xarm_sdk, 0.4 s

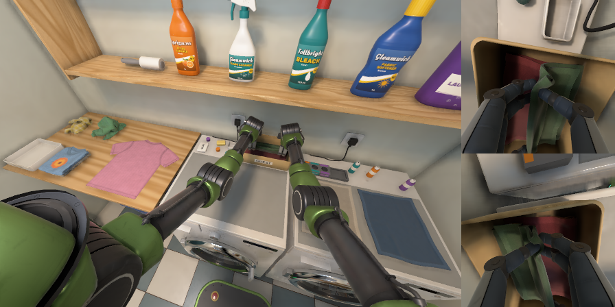R 828 -80 68, 9 0 -100, -99 8 -9, 0, tips 0 -6 141, 12 9 145, -12 8 144. L 828 91 68, 10 0 -100, 99 7 10, 1, tips 0 8 141, 12 -11 145, -12 -9 145. Base. Camera 114 22 756, 66 19 -73, 27 -96 0
right.set_servo_cartesian([827.8, -80.1, 68.1, -174.7, 0.3, -94.4])
right.set_gripper_position(0)
right.move_thumb(0.0, -5.7, 141.0)
right.move_index(11.5, 8.7, 144.6)
right.move_middle(-11.5, 8.1, 144.3)
left.set_servo_cartesian([827.7, 90.9, 68.4, 174.5, 0.5, 94.0])
left.set_gripper_position(4)
left.move_thumb(0.0, 7.9, 141.1)
left.move_index(11.5, -10.7, 144.9)
left.move_middle(-11.5, -9.0, 144.6)
base.move(0.0, 0.0, 0.0)

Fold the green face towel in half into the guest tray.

right.set_servo_cartesian([816.3, -79.4, 59.6, -179.7, 0.3, -93.9])
right.move_thumb(0.0, 16.6, 127.2)
right.move_index(11.5, -12.0, 133.8)
right.move_middle(-11.5, -11.0, 134.1)
left.set_servo_cartesian([815.3, 90.4, 59.3, 179.6, 0.1, 94.0])
left.set_gripper_position(0)
left.move_thumb(0.0, -14.4, 127.9)
left.move_index(11.5, 10.7, 133.8)
left.move_middle(-11.5, 11.2, 134.4)
